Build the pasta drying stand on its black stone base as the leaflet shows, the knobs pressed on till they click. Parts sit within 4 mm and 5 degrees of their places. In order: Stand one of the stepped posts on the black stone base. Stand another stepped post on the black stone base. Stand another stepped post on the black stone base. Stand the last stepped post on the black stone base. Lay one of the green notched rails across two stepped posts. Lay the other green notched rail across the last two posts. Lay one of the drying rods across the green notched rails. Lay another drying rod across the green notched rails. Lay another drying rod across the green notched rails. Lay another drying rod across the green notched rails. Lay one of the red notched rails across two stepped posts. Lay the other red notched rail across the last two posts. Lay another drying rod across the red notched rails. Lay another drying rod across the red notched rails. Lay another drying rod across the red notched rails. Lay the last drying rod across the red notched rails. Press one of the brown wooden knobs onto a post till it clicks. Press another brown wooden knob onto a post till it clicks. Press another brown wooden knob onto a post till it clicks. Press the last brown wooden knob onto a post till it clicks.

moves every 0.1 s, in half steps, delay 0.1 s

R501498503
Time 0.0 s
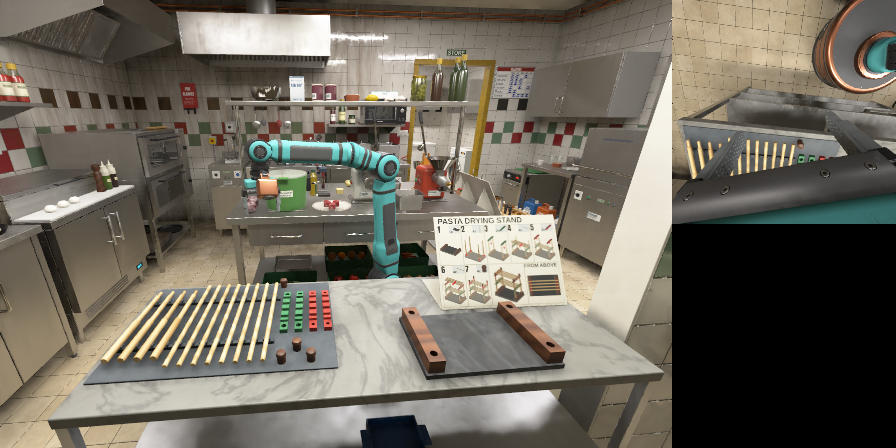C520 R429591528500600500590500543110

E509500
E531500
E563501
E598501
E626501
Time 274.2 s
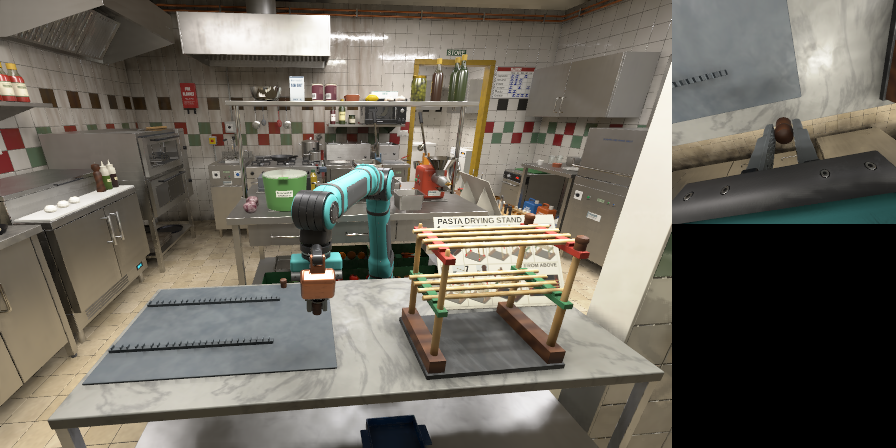C520 R494603398500600492599501511024

R613392498
R613394498
R615396499
R617396499
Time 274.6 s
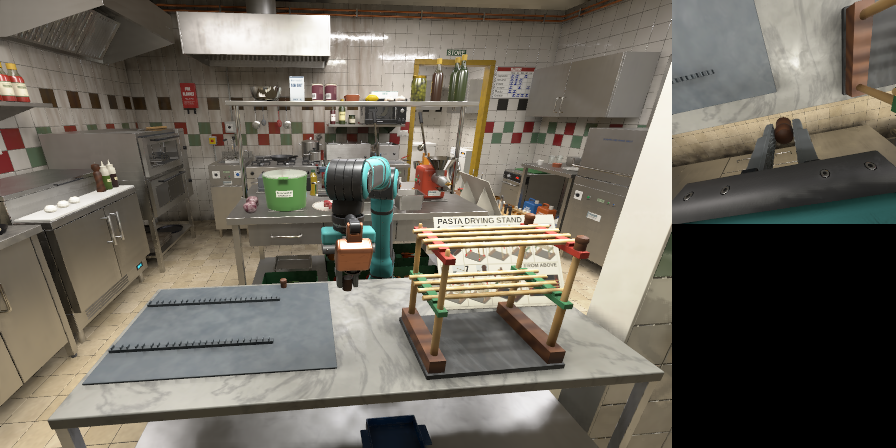C520 R509589397500600492599501511024

R617398497
R619400497
R621404495
R625410496
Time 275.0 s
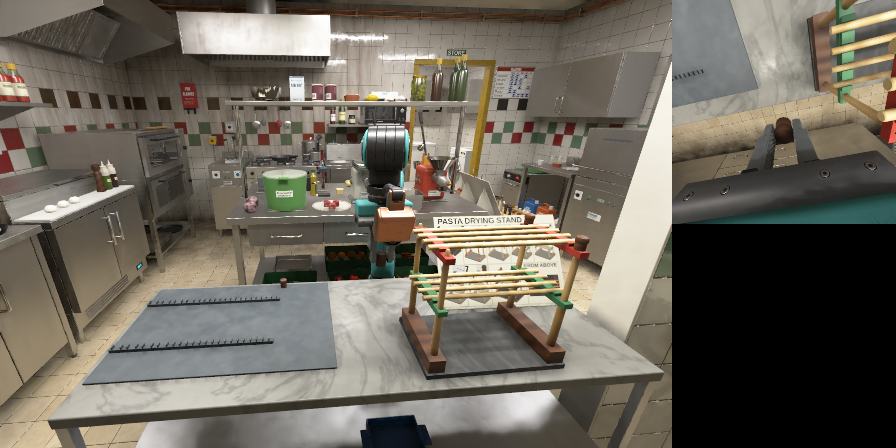C520 R530572396500600492599501511024

R629416496
R631430496
R625446496
R605464497
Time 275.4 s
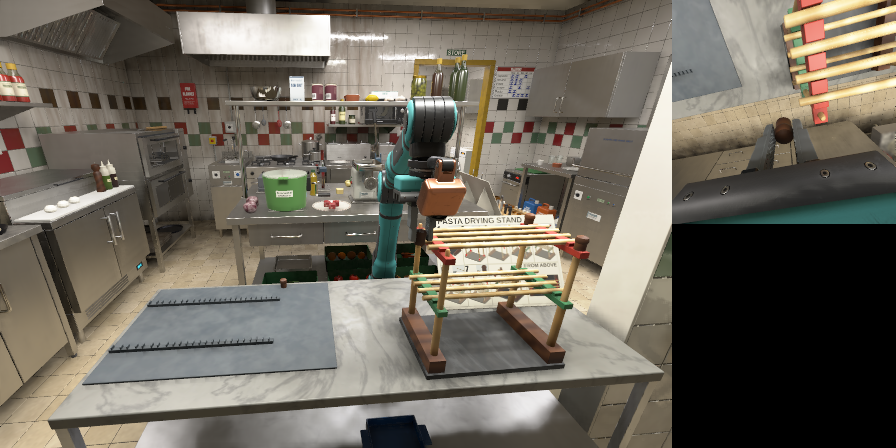C520 R550561395500600492599501511024

R578478501
R546490503
hold
hold
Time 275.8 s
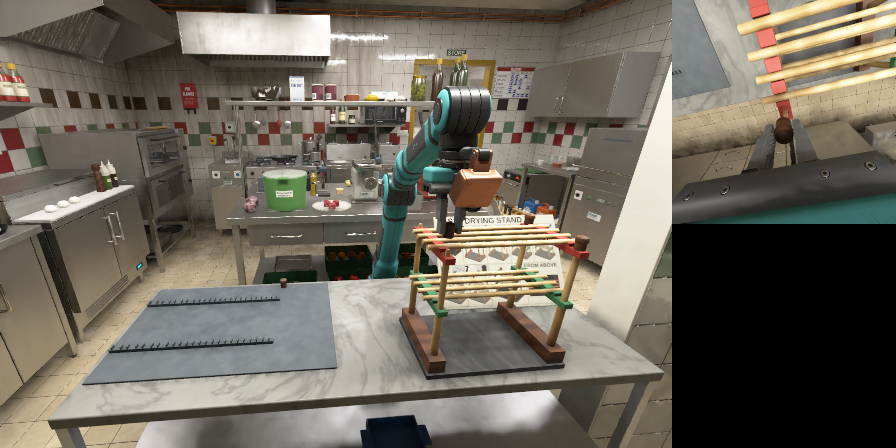C520 R559558395500600492599501511024

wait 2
R502506500
R502516498500500498500
R502526498
R502528500
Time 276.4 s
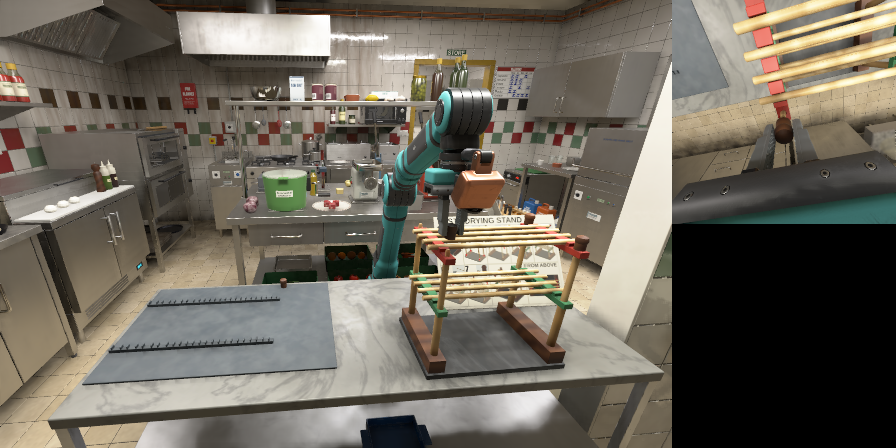C520 R560560394501600492599500511024

R500524502
R500520504
R500518504
R502518504
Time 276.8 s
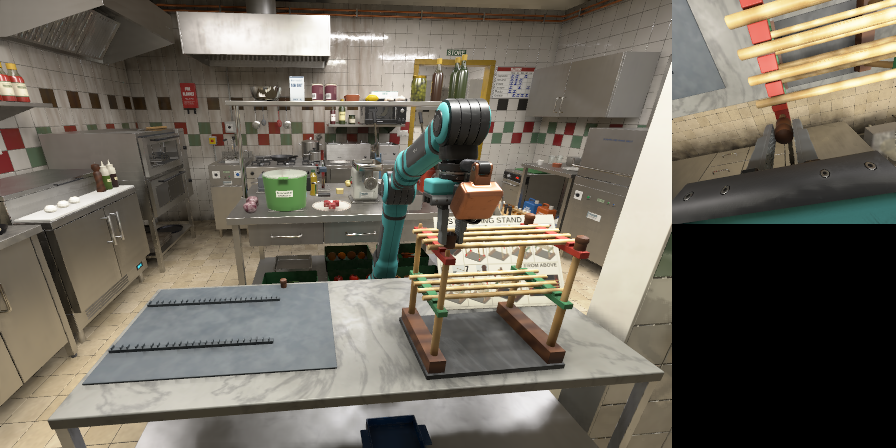C520 R560564394502600492599499511024

R502518504
R502522502
R502522502
R502520502
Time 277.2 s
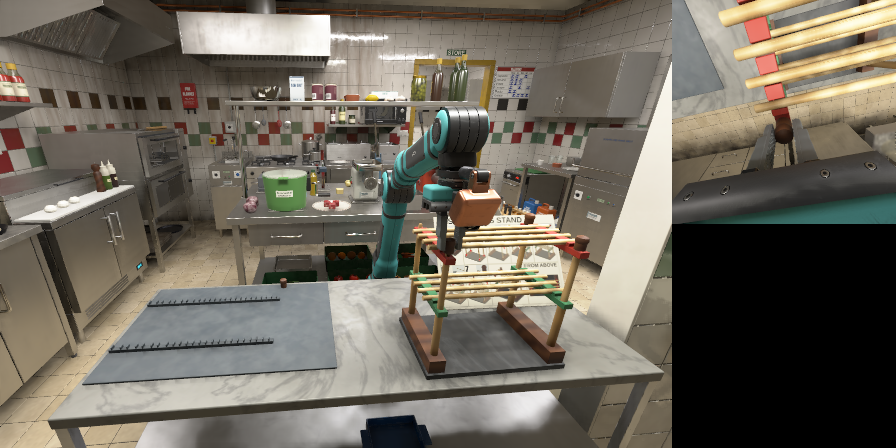C520 R560567394502600492599499511024

R502514504
hold
hold
hold
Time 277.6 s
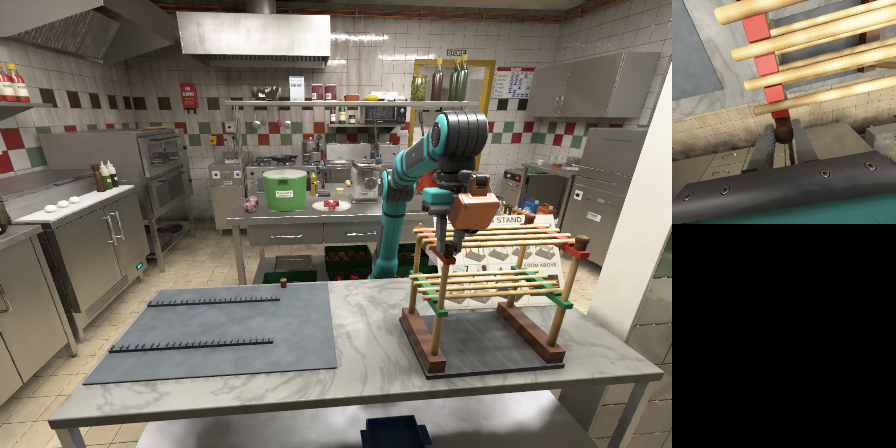C520 R560568395502600491599499511024

R500506498
R500500500
R500494500
R500490502
R502488502
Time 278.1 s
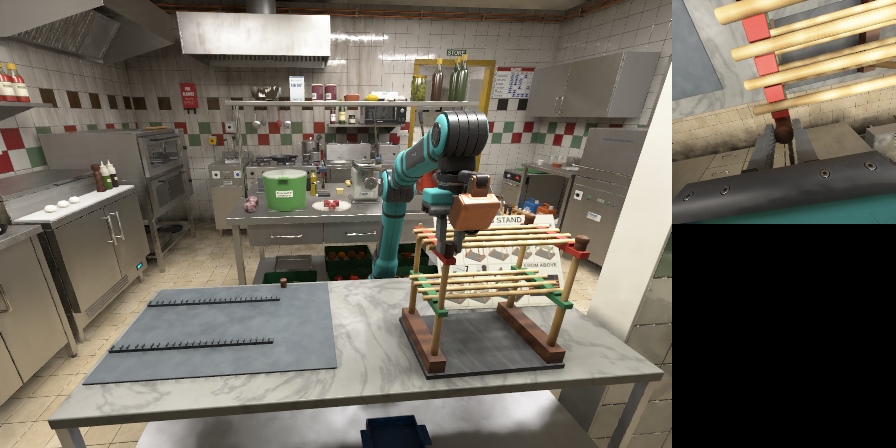C520 R560568394502600492599499511024

R502488504
hold
hold
hold
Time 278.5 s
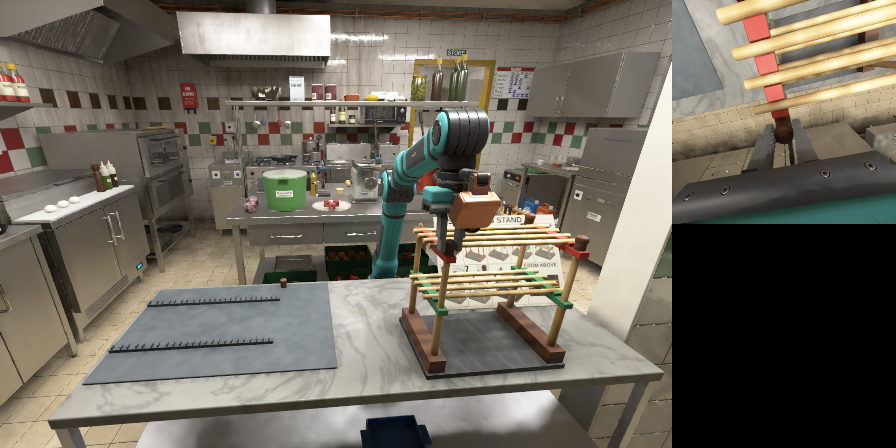C520 R560567394502600492599499511024

R502500504
R502504504500500500511
hold
R500502502
hold
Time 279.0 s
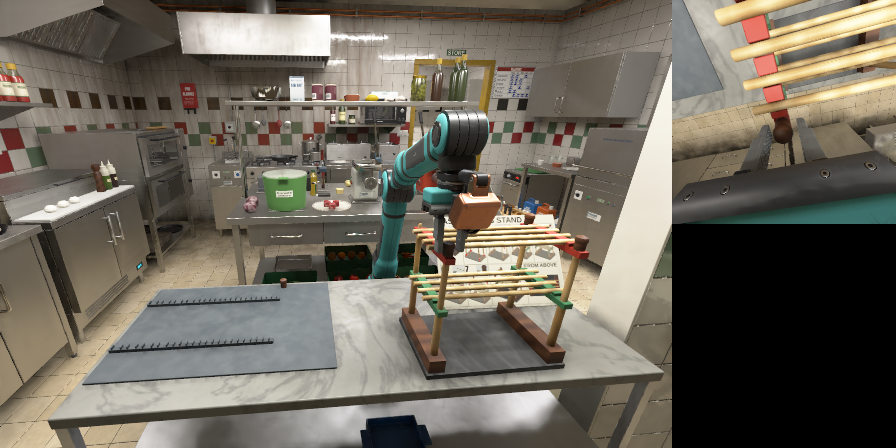C520 R560568394502600492599499511035

hold
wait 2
R502484504
R502468504
R497440510
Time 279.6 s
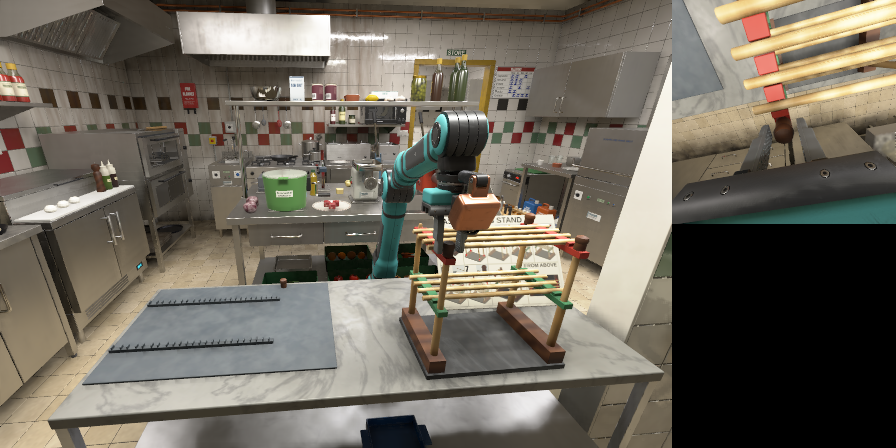C520 R560568394502600492599499511035

R486420519
R461414542
R434424567502500500500
R414452589
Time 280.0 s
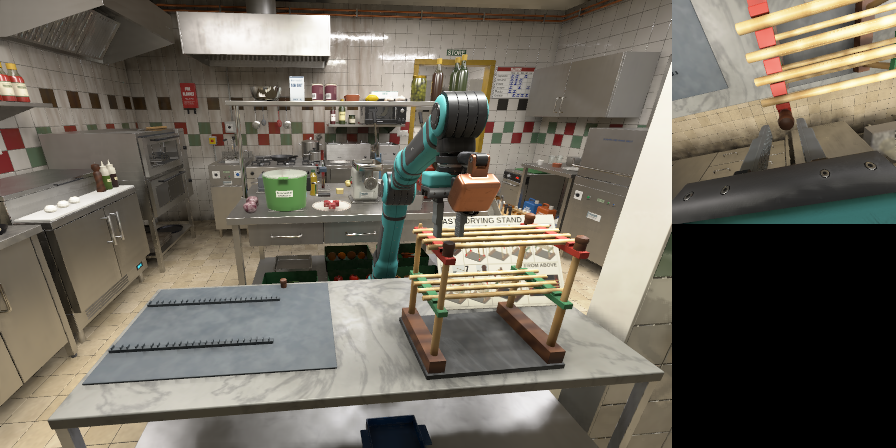C520 R557557397502600492599499511035

R400482602
R398514601504500502500
R396536601
R401554596504500502500
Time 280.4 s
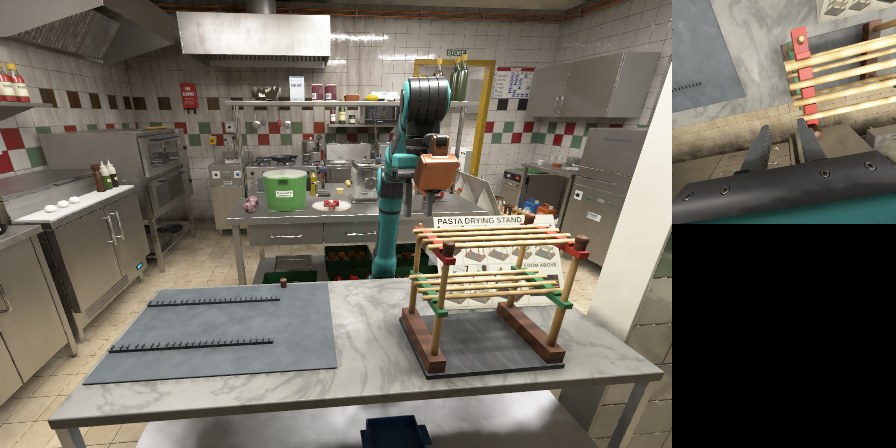C520 R543554410502600493599499511035

R401566592
R406574590502500500500
R406580588502500500500
R408584586
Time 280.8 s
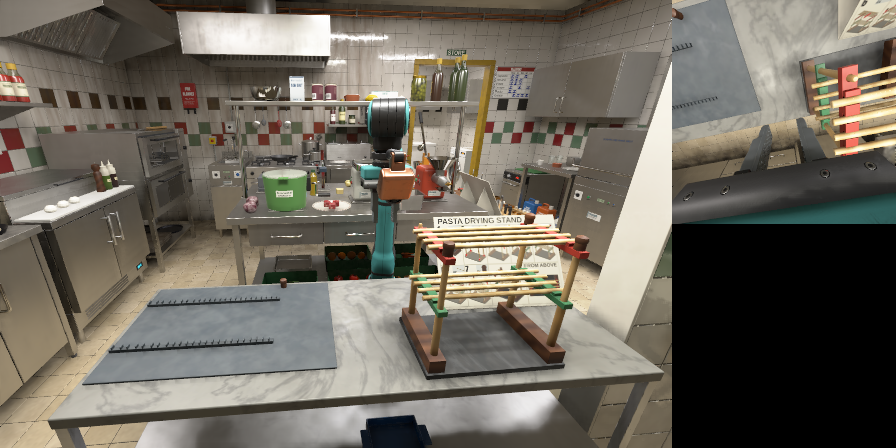C520 R528563424501600495599499511035

R408586584504500502500
R410588583
R411588581
R411590581
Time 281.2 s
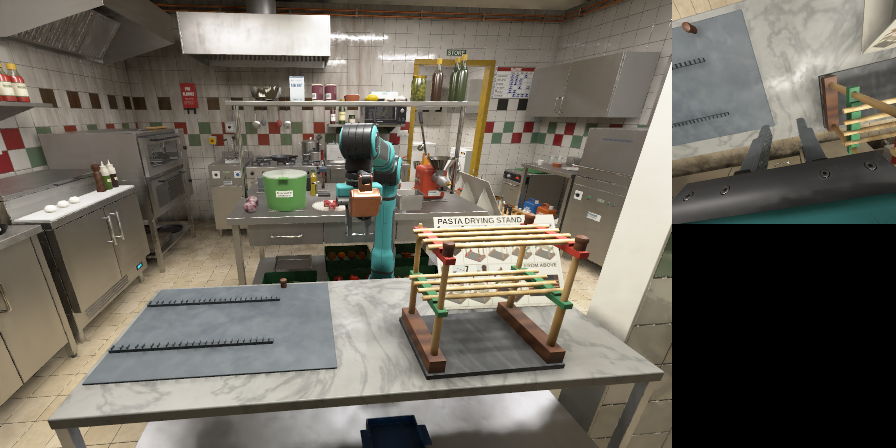C520 R512579438501600496599499511035

R411590581502500500500
R413592581
R413592579504500502500
R413590579
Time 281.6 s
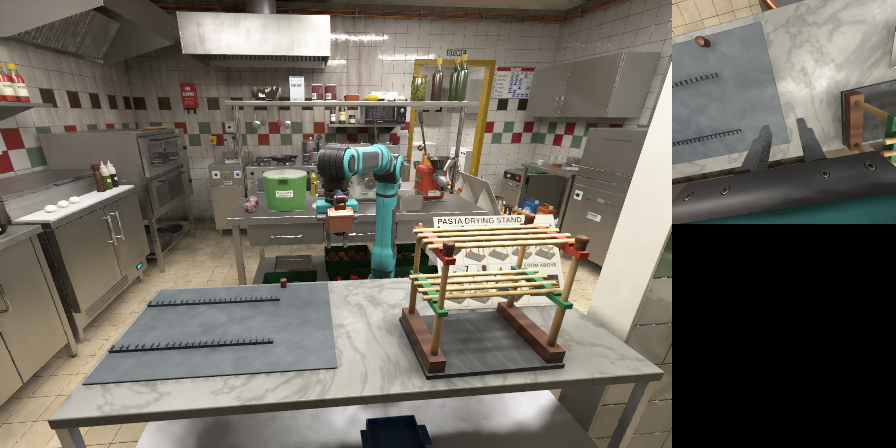C520 R498593450501600497599499511035

R411590579
R409588581
R409588581502500500500
R406584582
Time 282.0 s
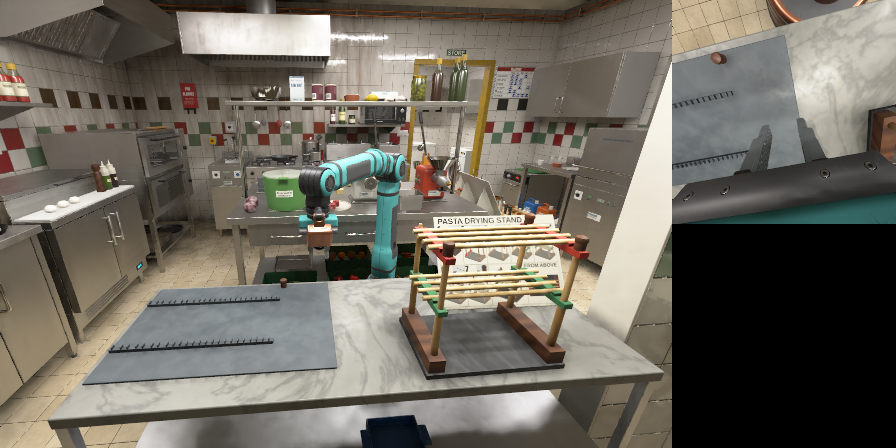C520 R484608462501600498599500511035

R406584582
R404582582502500502500
R404580582
R407576580
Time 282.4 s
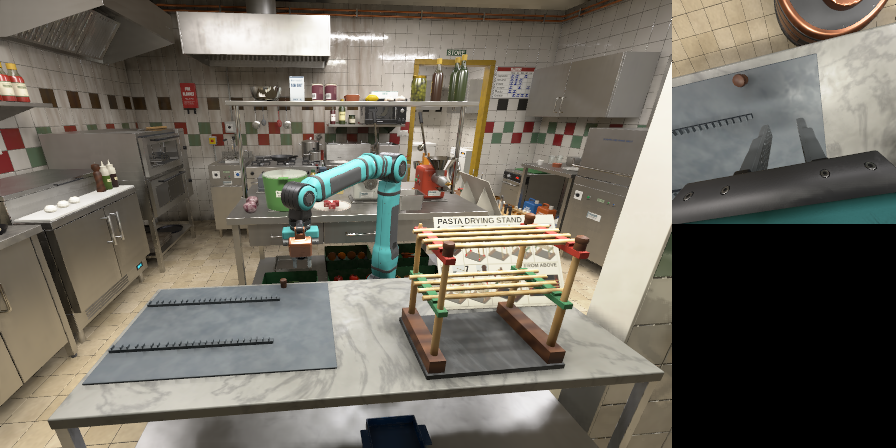C520 R469621474501600499599499511035

R413570575
R431554561
R451538545
R471520525
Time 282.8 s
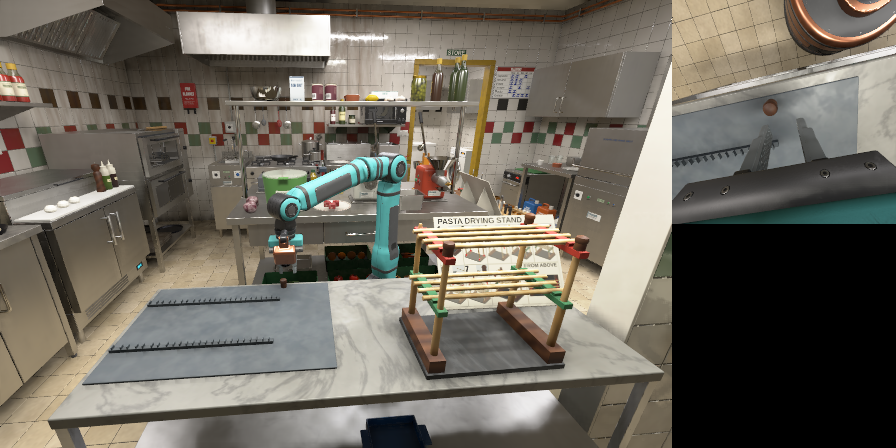C520 R456632485501600499599499511035

hold
R495502506
hold
hold
